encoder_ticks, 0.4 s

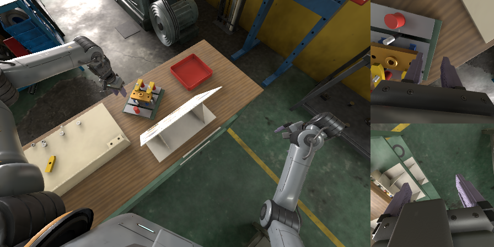R joints 25 12 0 87 28 -115 17, 542 -360 126, 0 0 -100, -74 -67 0, 94. L joints 93 62 -117 77 -66 6 115, 489 516 113, 1 0 -100, -15 99 0, 38. Torso joints 571. Base. Camera 212 21 778, 34 13 -93, 37 -93 0
2328,2186,2043,3041,2367,743,2244,94,3104,2758,716,2923,1299,2121,3351,38,571,0,0,2048

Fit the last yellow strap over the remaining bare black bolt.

2328,2186,2042,3041,2367,743,2245,94,3101,2948,728,3080,1292,2048,3332,38,571,0,0,2048
